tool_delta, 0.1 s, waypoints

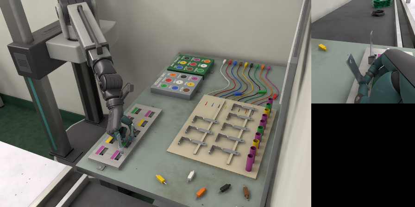R -134 701 774, 58 77 -26, -49 8 -87, 0, tips 18 41 103, 20 52 102, 7 33 70, -8 29 64, -17 31 57. Base. Camera 1517, -4 57 82, 100 7 0

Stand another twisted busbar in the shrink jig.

R496502499502495504500t503511493i501491495m500500500r500500499l501499501 B500501500
